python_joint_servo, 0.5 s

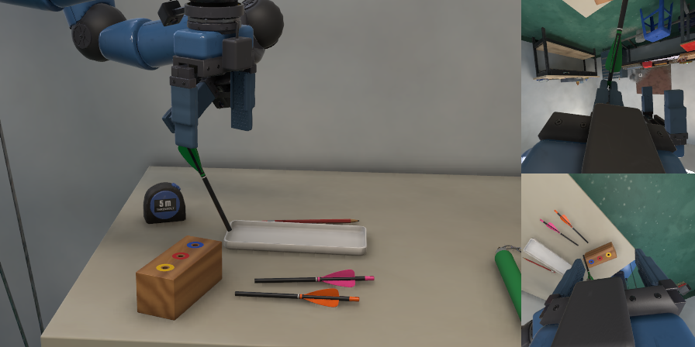R joints -21 52 52 0 -103 21, 663 7 284, 0 0 -100, 0 -100 0, 94. L joints 5 17 87 62 -99 86, 548 64 265, 5 -87 -49, 97 -8 23, 6. Torso joints 804. Camera 1335 -779 558, -58 76 -31, 79 61 1
right.servo_j([-0.365, 0.899, 0.903, 0.000, -1.802, 0.365])
right.gripper.move(0.094)
left.servo_j([0.092, 0.299, 1.521, 1.077, -1.723, 1.500])
left.gripper.move(0.006)
torso.move(0.804)

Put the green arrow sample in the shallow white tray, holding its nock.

right.servo_j([-0.365, 0.899, 0.902, 0.000, -1.801, 0.365])
left.servo_j([0.130, 0.256, 1.661, 0.798, -1.830, 1.276])
left.gripper.move(0.000)
